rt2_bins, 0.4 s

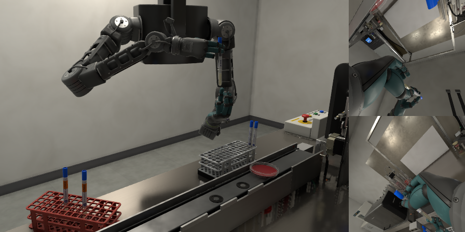R 457 37 1326, -16 97 -17, 99 15 -3, 7, tips 15 35 124, 23 57 126, 7 58 125, -10 42 56. L 433 79 1159, 8 -2 100, -99 9 8, 38, tips 15 -20 124, 24 -73 125, 6 -73 125, -10 -40 66. Base. Camera 1466 -450 1398, -91 29 -28, 30 95 1

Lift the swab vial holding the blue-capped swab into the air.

0 111 155 128 128 128 128 255 128 128 128 128 128 128 128 128 128 128 128 128 128 128 128 128 128 128 153 128 128 128 128 128 128 128 128 128 128 128 128 128 128 128
